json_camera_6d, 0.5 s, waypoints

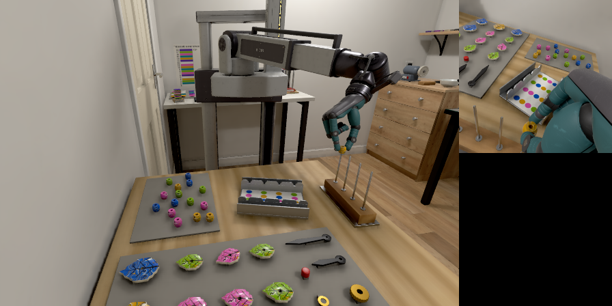R 291 -19 618, 6 100 -2, -99 6 -10, 0, tips 16 37 121, 16 64 122, 7 33 70, -8 29 64, -17 31 57. Camera 372, -2 -92 -40
{"arm": {"position": [0.291, -0.019, 0.618], "rotation": [0.094, -0.029, -0.995, -0.994, 0.058, -0.096], "gripper": 0.000, "thumb": [0.016, 0.037, 0.121], "index": [0.016, 0.064, 0.122], "middle": [0.007, 0.033, 0.070], "ring": [-0.008, 0.029, 0.064], "little": [-0.017, 0.031, 0.057]}}

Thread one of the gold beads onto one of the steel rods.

{"arm": {"position": [0.292, 0.045, 0.646], "rotation": [0.094, -0.030, -0.995, -0.994, 0.058, -0.095], "gripper": 0.000, "thumb": [0.017, 0.044, 0.119], "index": [0.018, 0.054, 0.120], "middle": [0.007, 0.033, 0.070], "ring": [-0.008, 0.029, 0.063], "little": [-0.017, 0.031, 0.058]}}
